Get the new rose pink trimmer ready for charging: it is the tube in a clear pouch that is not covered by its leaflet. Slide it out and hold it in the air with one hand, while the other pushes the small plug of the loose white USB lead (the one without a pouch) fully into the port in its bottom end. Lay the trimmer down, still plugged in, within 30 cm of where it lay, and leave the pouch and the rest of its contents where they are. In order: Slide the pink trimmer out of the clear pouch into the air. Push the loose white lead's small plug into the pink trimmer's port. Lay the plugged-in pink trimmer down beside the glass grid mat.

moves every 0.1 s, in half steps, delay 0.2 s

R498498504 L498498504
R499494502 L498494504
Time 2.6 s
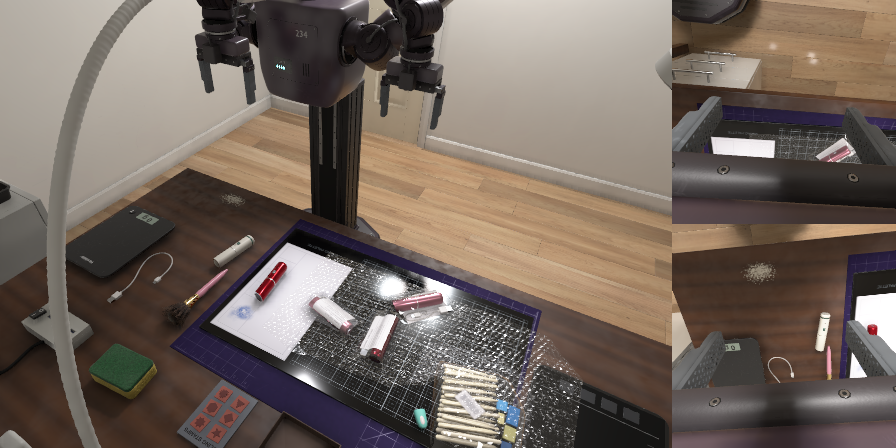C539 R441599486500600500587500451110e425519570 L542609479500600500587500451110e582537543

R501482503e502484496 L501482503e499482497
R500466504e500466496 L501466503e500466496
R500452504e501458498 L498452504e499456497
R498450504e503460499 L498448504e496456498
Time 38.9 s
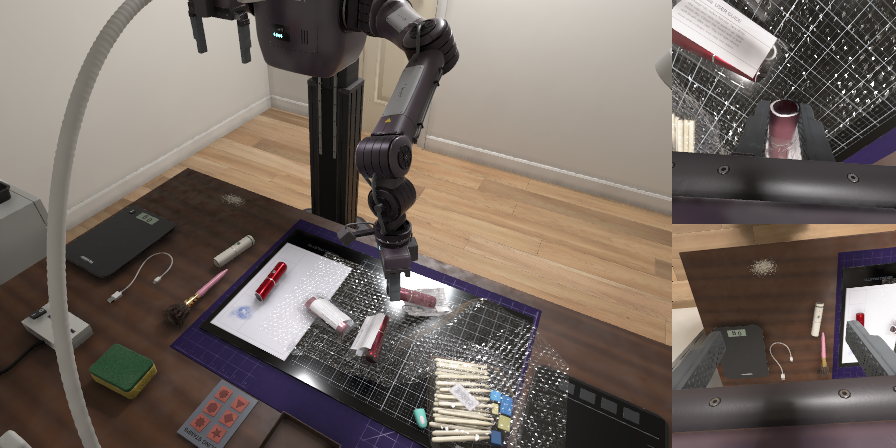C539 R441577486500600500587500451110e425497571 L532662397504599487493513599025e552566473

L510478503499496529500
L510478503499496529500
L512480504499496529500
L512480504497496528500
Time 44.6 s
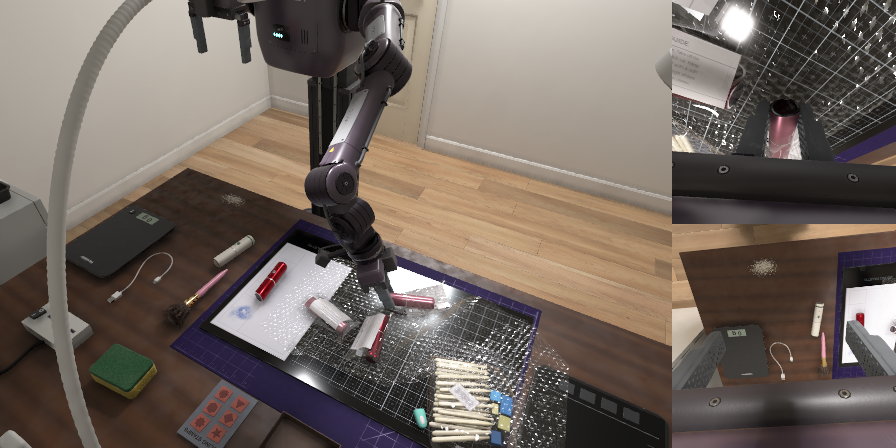C539 R441577486500600500587500451110e425497571 L530672400541591491509506599025e524576470

hold
L502498505
hold
hold
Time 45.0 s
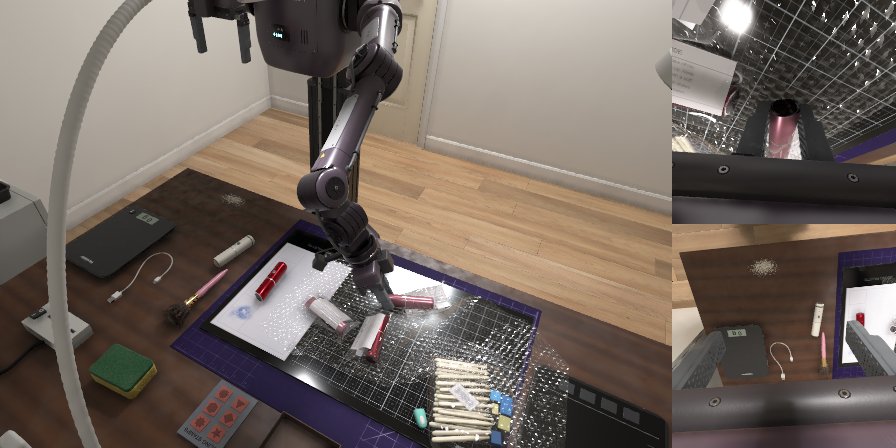C539 R441577486500600500587500451110e425497571 L531673400544589491510505599025e520578470

hold
L502498505500500500510
L502498505500500500508
hold
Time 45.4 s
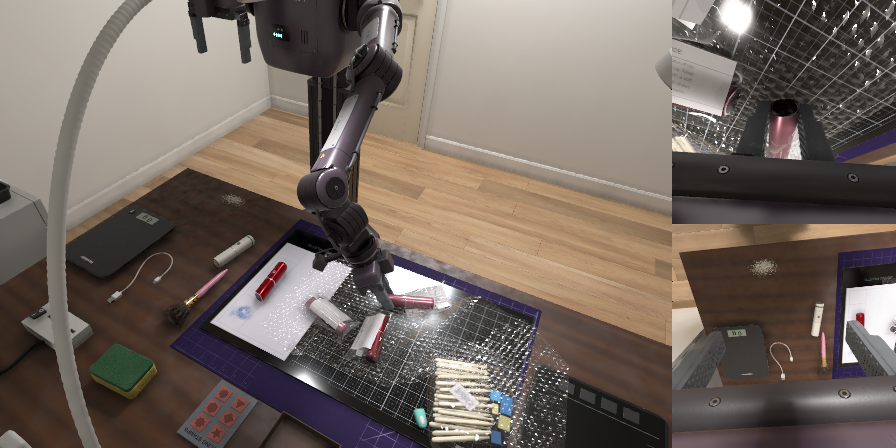C539 R441577486500600500587500451110e425497571 L531673400544589491510505599025e520578470

hold
hold
hold
L499496506
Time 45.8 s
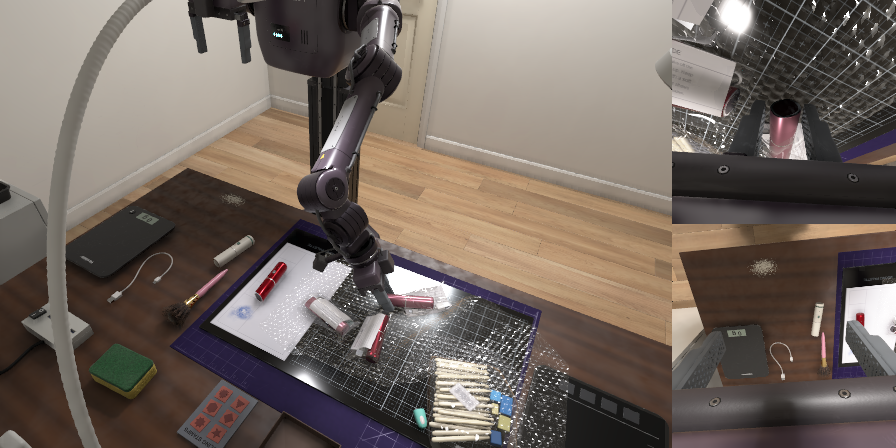C539 R441577486500600500587500451110e425497571 L531674400544589491510505599033e520579470

hold
hold
hold
hold
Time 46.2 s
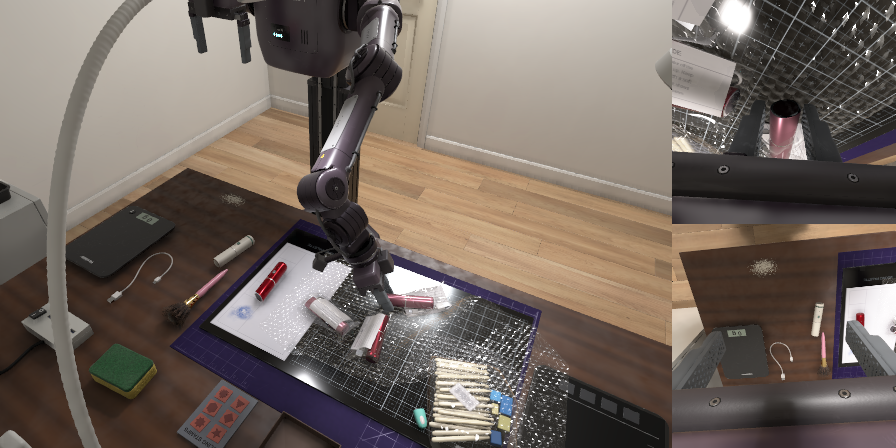C539 R441577486500600500587500451110e425497571 L530674400544589491510505599033e520579470

L497496505
L492496507
L489496508
hold
L497498505
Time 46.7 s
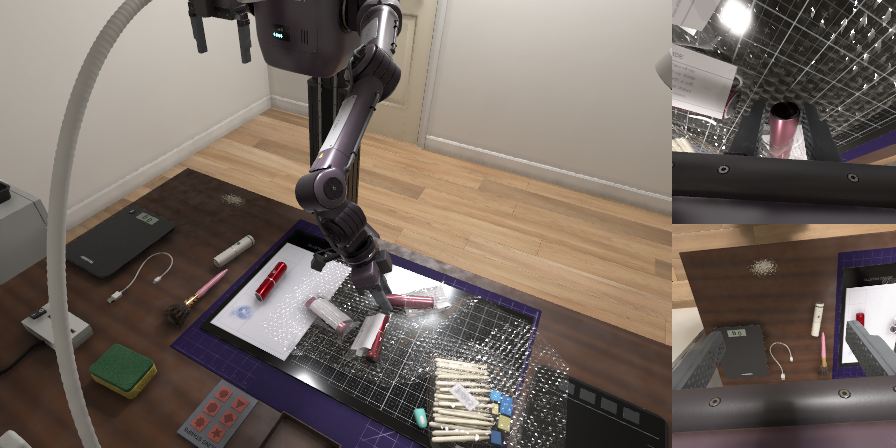C539 R441577486500600500587500451110e425497571 L529673400544589491510505599033e519579471

hold
hold
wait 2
L501496507
hold
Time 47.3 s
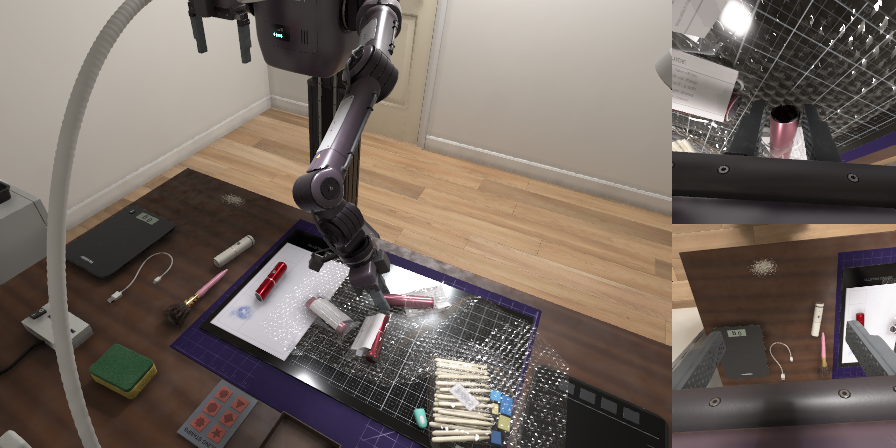C539 R441577486500600500587500451110e425497571 L529674400544589491510505599033e518579471

L503496508
L501496507
hold
hold
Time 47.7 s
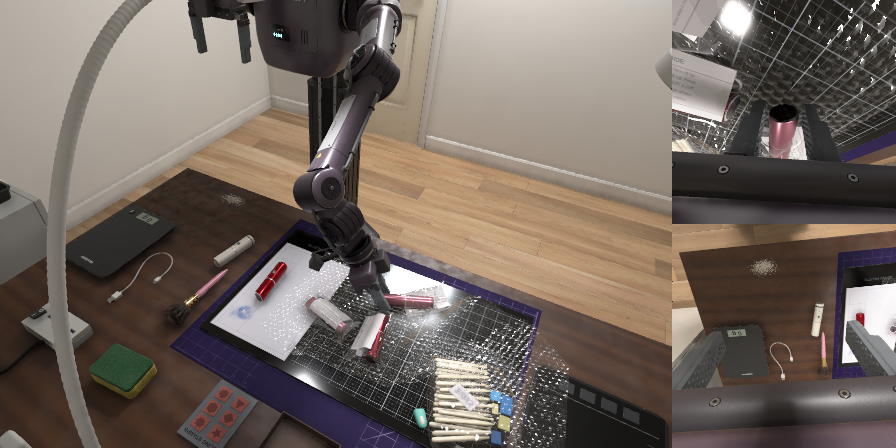C539 R441577486500600500587500451110e425497571 L529674401544589491510505599033e519579470

L502496505500500500467
hold
hold
hold
hold
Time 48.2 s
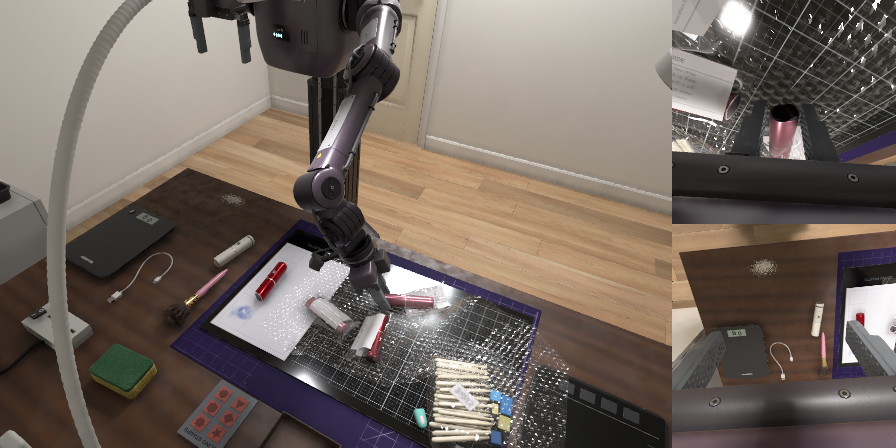C539 R441577486500600500587500451110e425497571 L529673401544589491510505599025e519579471

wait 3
L502492505499500506500
L502484505498498513500
L503476504499496520500
L503470504500496527500
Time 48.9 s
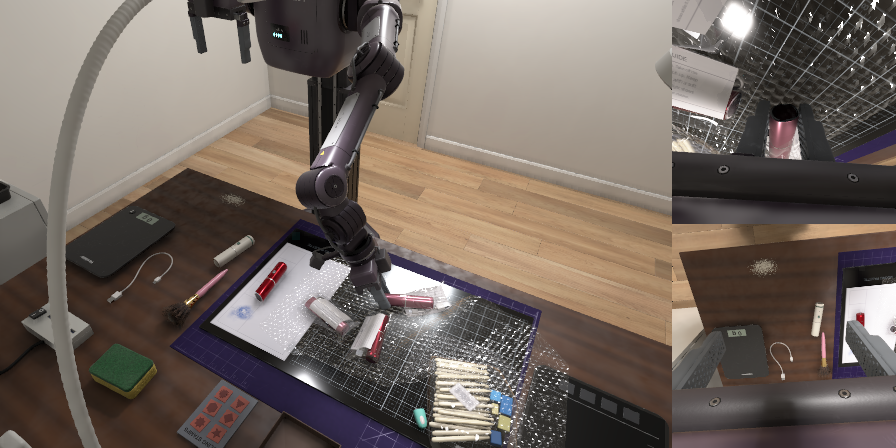C539 R441577486500600500587500451110e425497571 L529672401540591491509506599025e524575470

L501468503498496530500
L502468501497496528500
L503468499497494528500
L503470499497494528500
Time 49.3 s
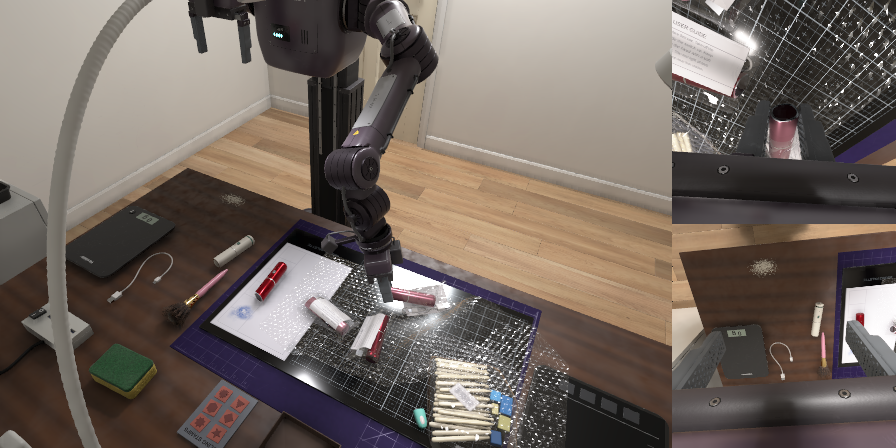C539 R441577486500600500587500451110e425497571 L529667400523597490505509599025e537569470

L504470497497494528500
L505470498497492528500
L505472498497492528500
L505470498497492528500
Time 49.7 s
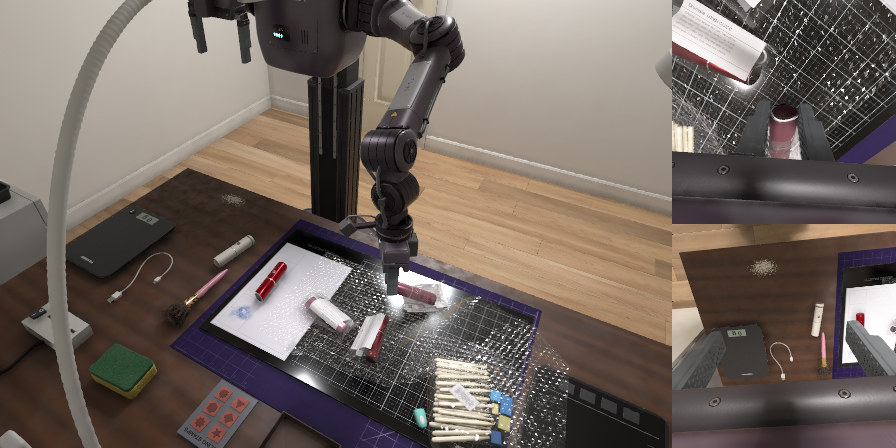C539 R441577486500600500587500451110e425497571 L530661399502599489498511599025e550565473

L501468498498492526500
L498468499499494524500
L496468500499496520500
L494468499498496517500
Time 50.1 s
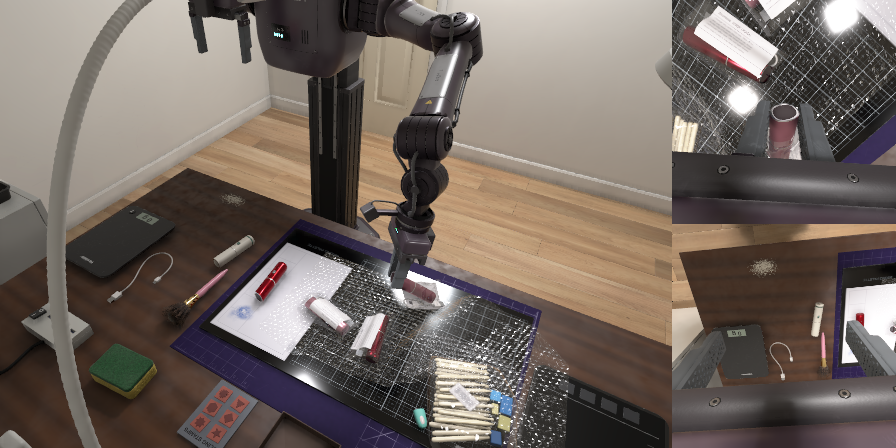C539 R441577486500600500587500451110e425497571 L531654398481597486489512599025e562564478

L494474499500496513500
L495480502500498509500
L496488503
L498494504499500502500
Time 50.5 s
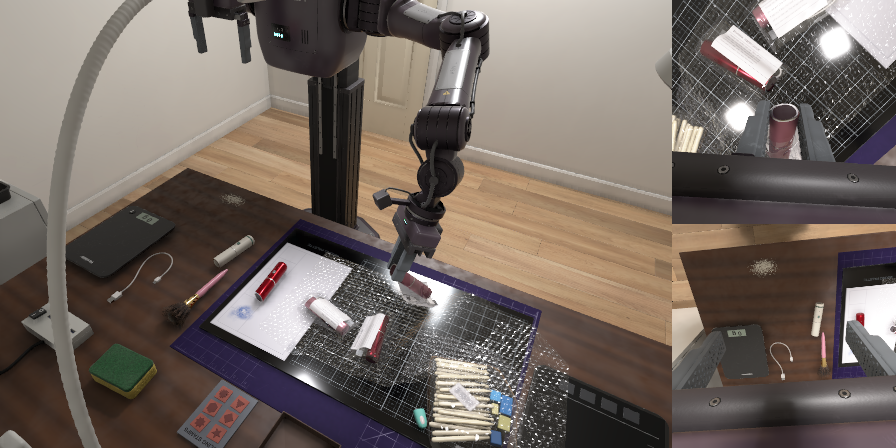C539 R441577486500600500587500451110e425497571 L530649397471595485485511598025e565564480

hold
hold
hold
hold
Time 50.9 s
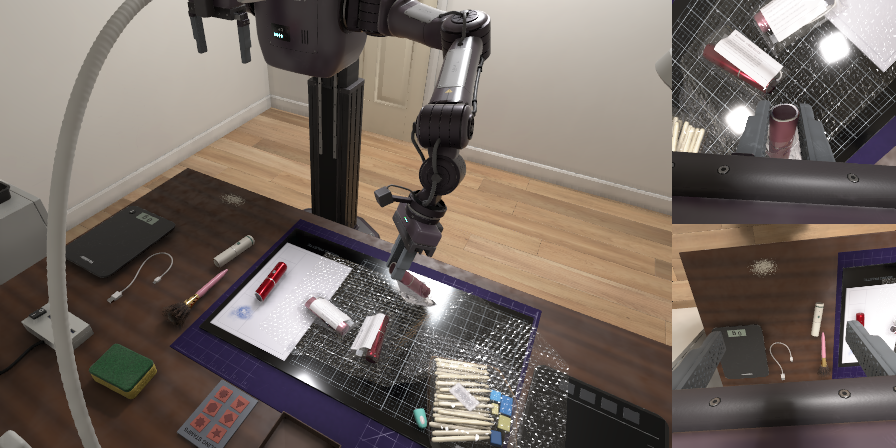C539 R441577486500600500587500451110e425497571 L530648397470594485485511598025e566564480

L499500502
hold
hold
hold
hold
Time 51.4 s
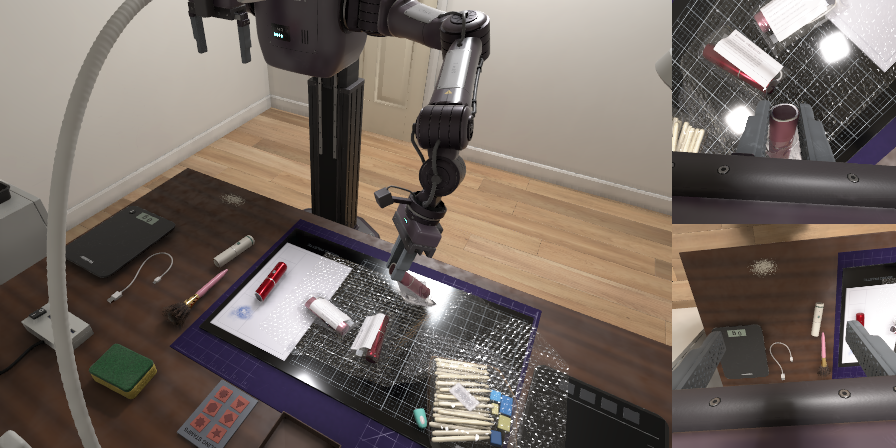C539 R441577486500600500587500451110e425497571 L530649397470594485485511598025e565564480

hold
hold
L507490504500498504500
L519482503499496511500
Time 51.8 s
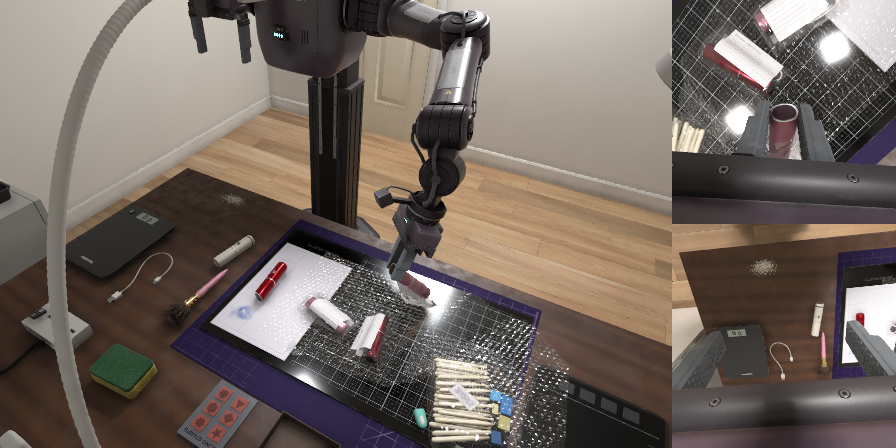C539 R441577486500600500587500451110e425497571 L530649397470594485485511598025e565564480

L532476503497496519500
L537470503497496523500
L538470504498496526500
L534474504497496528500
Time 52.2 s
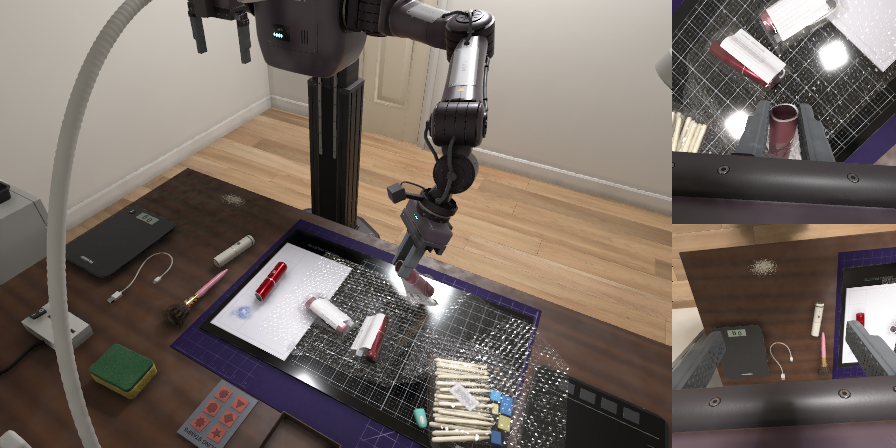C539 R441577486500600500587500451110e425497571 L535645397461590483481510598025e571564483

L531476505496494530500
L529476505497494528500
L529476505495496527500
L527476505496496525500
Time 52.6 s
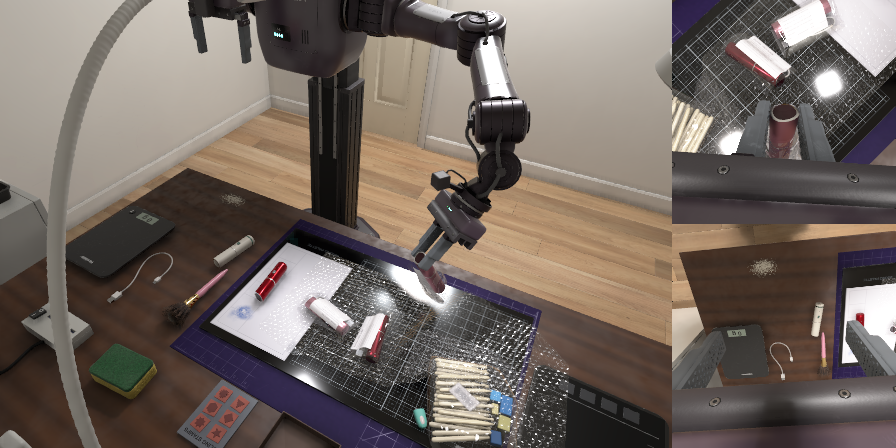C539 R441577486500600500587500451110e425497571 L543640397443580479476508597025e577566488

L521476506498498521500
L513476504498500517500
L507480504498500513500
L504484504498500508500
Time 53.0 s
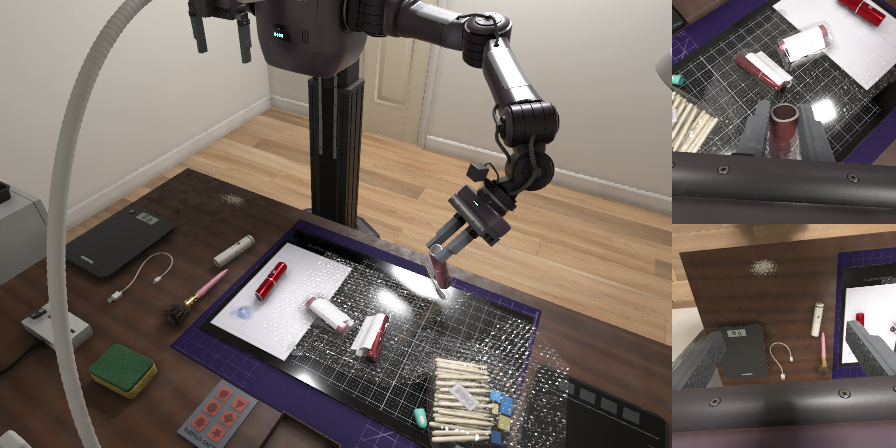C539 R441577486500600500587500451110e425497571 L548635398430568476473505596025e579567490

hold
L500494504499500502500
hold
hold
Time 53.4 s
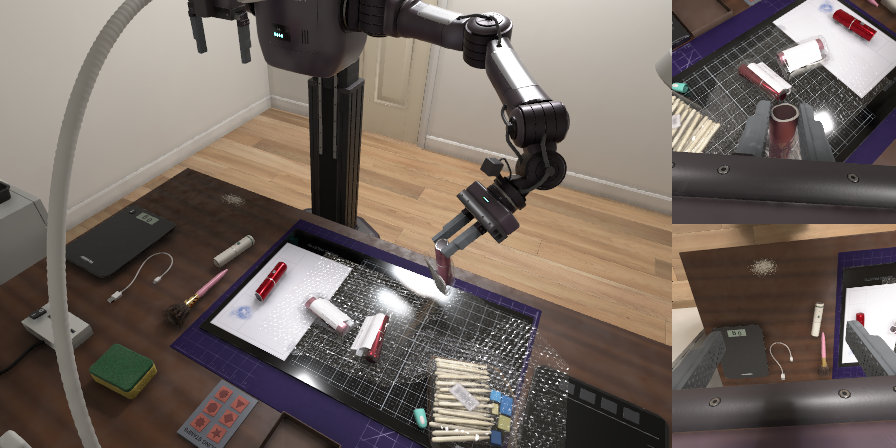C539 R441577486500600500587500451110e425497571 L549633398427564476472505596025e580567491

hold
hold
hold
L491504504502500492500
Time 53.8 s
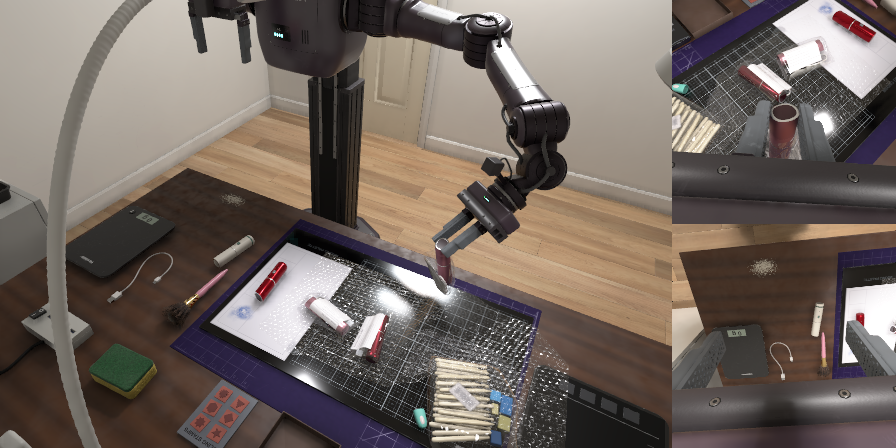C539 R441577486500600500587500451110e425497571 L549633398427563476472505596025e580567491

L485512504502502483500
L476518504501506476500
L471524504505506469500
L470526503505506464500
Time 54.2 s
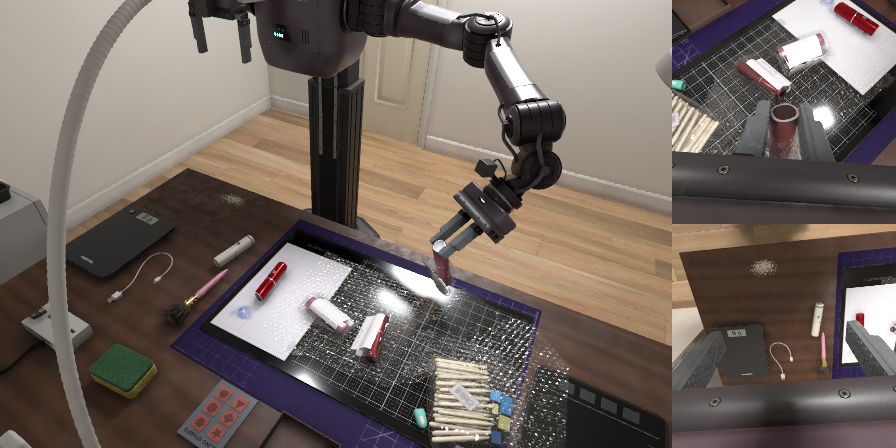C539 R441577486500600500587500451110e425497571 L547635398432570477474506596025e578566489

L470524503504508466500
L472526506504508466500
L473528504504506466500
L474532507504506466500
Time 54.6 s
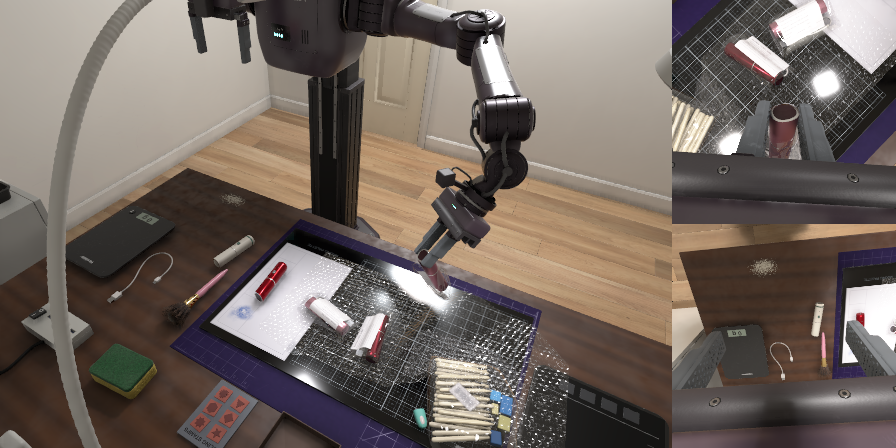C539 R441577486500600500587500451110e425497571 L541641397451586483481508598025e572564484

L478534509502508465500
L480536508502508465500
L479536507504508466500
L478536509504508466500
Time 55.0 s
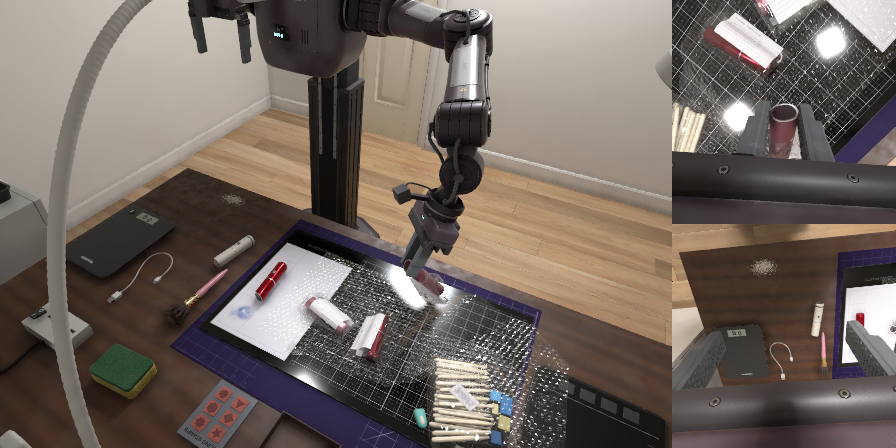C539 R441577486500600500587500451110e425497571 L536648398472595488488509599025e566563480

L480534508502508465500
L485534508501508467500
L491536509501506467500
L493536510501506467500
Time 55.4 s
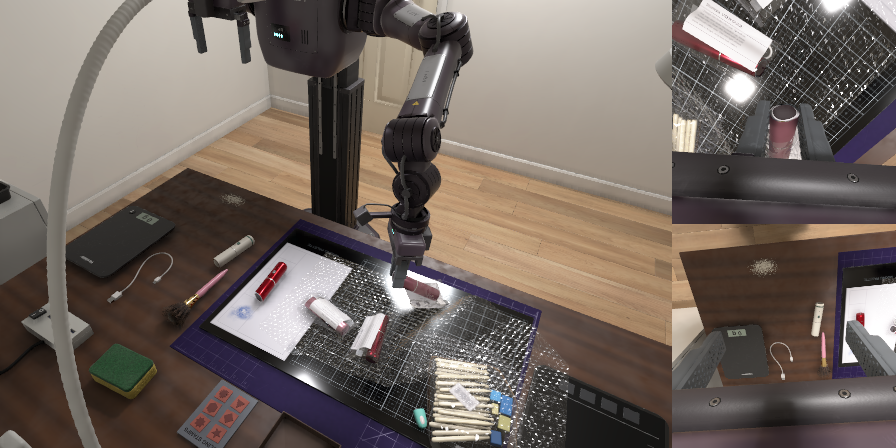C539 R441577486500600500587500451110e425497571 L532657399497600492497508600025e553564474

L494536508502506470500
L495532506501506471500
L496528509501504471500
L498522508500502478500
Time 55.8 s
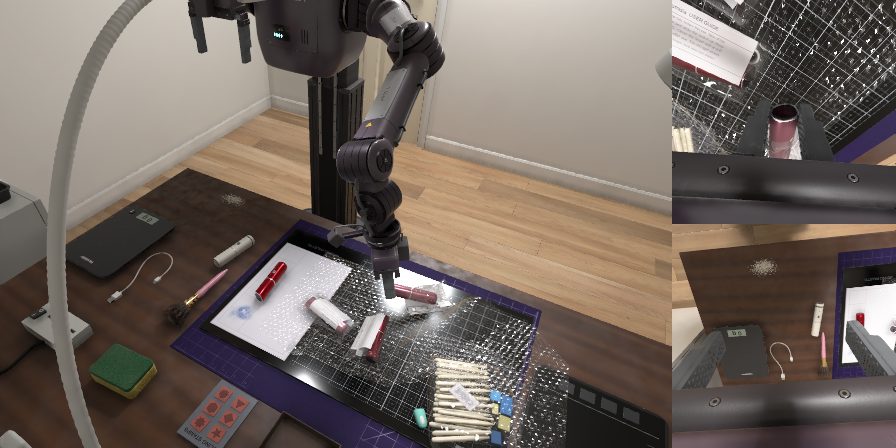C539 R441577486500600500587500451110e425497571 L530666400523597493504506600025e534570469

L499516506499502484500
L503512508498502486500
L503510508497502487500
L499508506498502490500
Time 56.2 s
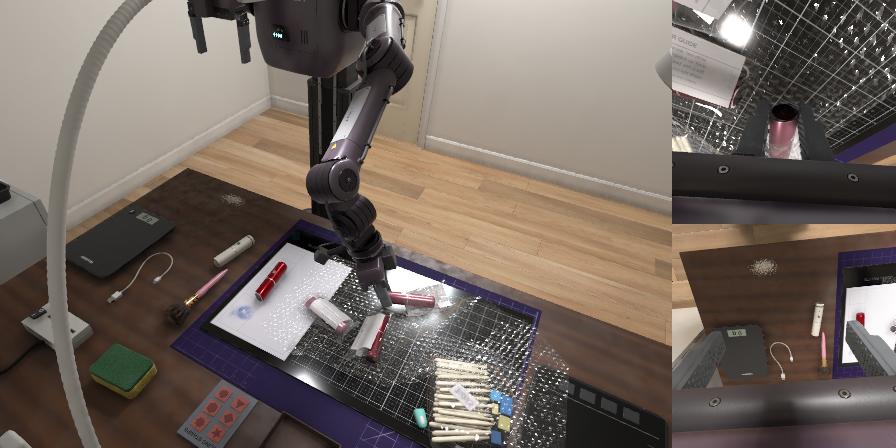C539 R441577486500600500587500451110e425497571 L529671400538592493507505600025e522576470

L499504506499502493500
L499500506
hold
hold
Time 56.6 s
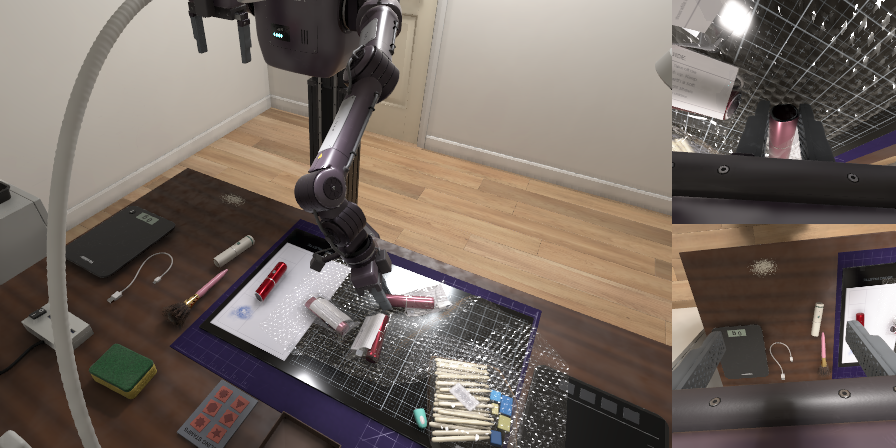C539 R441577486500600500587500451110e425497571 L529674400544589491509505599025e518580471

hold
L501498507500500500510
hold
hold
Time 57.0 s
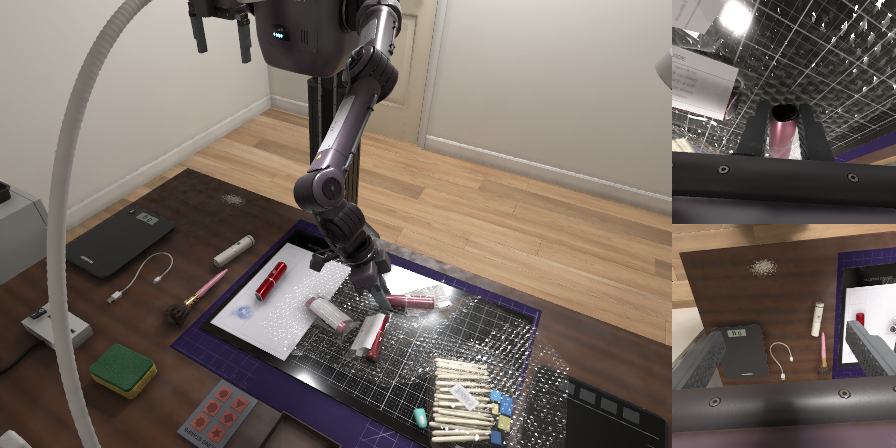C539 R441577486500600500587500451110e425497571 L529674400544589491509505599025e518580471

hold
hold
hold
hold
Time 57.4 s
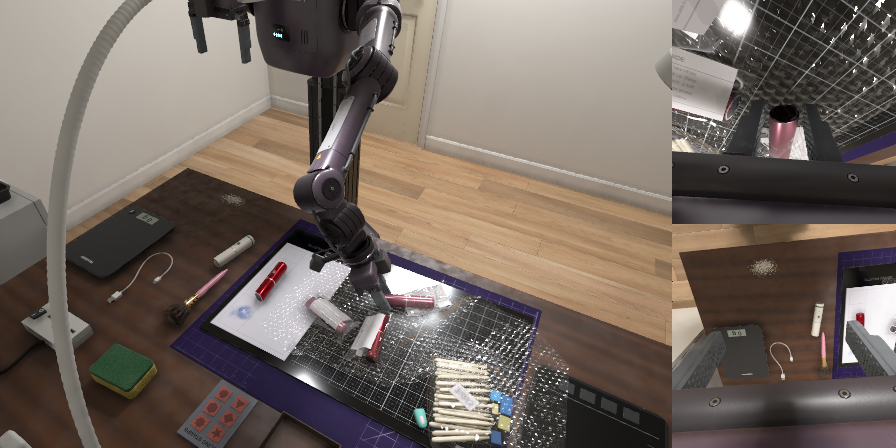C539 R441577486500600500587500451110e425497571 L529674400544589491509505599035e518580471

hold
hold
hold
L503496508
